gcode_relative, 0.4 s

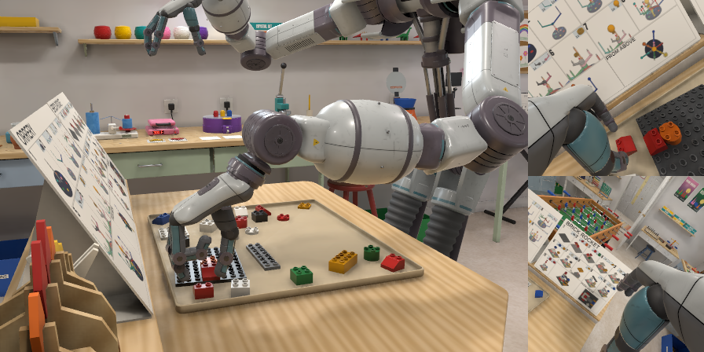R 650 -300 428, 0 0 -100, 100 0 0, 119, tips 21 -14 152, 30 130 154, 6 130 155. L 820 381 53, 0 0 -100, -98 18 0, 24, tips 21 -28 153, 22 -89 155, 9 -54 92. Camera 1064 1140 390, -42 -88 -22, -90 43 -1

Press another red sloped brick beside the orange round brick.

T2 G91 G1 X-0.6 Y-0.6 Z-17.0 A0.0 B0.0 C0.8 S23.7
